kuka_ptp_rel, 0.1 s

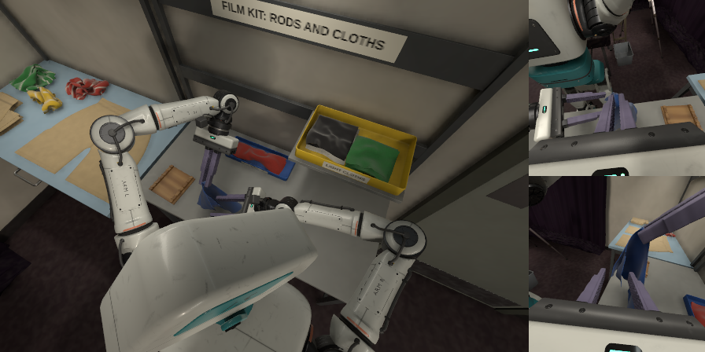R joints 100 16 -107 113 134 -11 -43, 288 209 203, -21 88 -42, 97 23 -1, 53. L joints 135 34 -138 87 -27 115 -145, 322 257 292, -71 0 -71, 0 100 0, 11. Torso joints 328. Base. Camera 79 -79 973, 44 22 -87, 44 -90 -1

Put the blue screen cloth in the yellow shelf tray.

R: PTP_REL {A1 0.05, A2 -1.16, A3 -0.35, A4 -0.55, A5 -0.18, A6 0.70, A7 0.43}
R: GRIP(51.6)
L: GRIP(5.7)
